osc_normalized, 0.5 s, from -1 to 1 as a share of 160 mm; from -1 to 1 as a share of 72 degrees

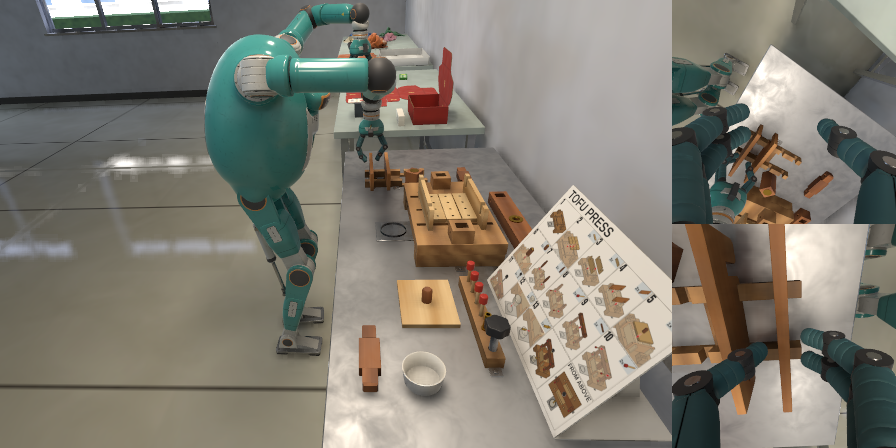R 339 47 840, -1 1 -100, -100 1 1, 29, tips 0 -24 145, 12 23 147, -12 23 147. L 310 333 1067, 0 0 -100, 86 51 0, 60, tips 0 39 146, 12 -38 147, -12 -38 147. Base. Camera 290 -1419 1418, -6 86 -51, 100 4 -5

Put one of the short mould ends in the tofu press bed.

[0.004, 0.000, -0.204, 0.000, 0.000, 0.000, 0.54, 0.000, 0.000, 0.000, 0.000, 0.000, 0.000, 0.000, 0.000, 0.000, 0.000, 0.000, 0.000, 0.000, 0.000, 0.000, 0.04, 0.000, 0.000, 0.000, 0.000, 0.000, 0.000, 0.000, 0.000, 0.000, 0.000, 0.000, 0.000]
